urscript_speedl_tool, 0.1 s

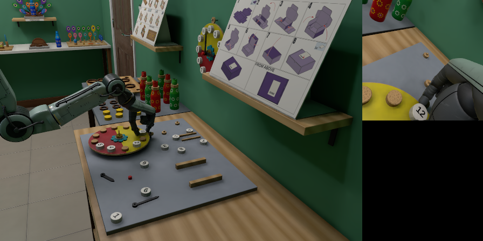R -155 551 1099, 0 100 0, 78 0 62, 17, tips 20 32 149, 21 82 150, 8 54 76, -14 52 68. Base. Camera 610, 1 42 91, 100 -2 0

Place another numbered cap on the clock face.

speedl(in_tool([0.000, 0.000, 0.000, 0.00, 0.00, 0.00]), a=5)
rq_move(210)
set_thumb([0.000, -0.011, 0.000])
set_index([0.000, 0.011, 0.000])
set_middle([0.000, 0.000, 0.000])
set_ring([0.000, 0.000, 0.000])
set_base([0.000, 0.000, 0.00])
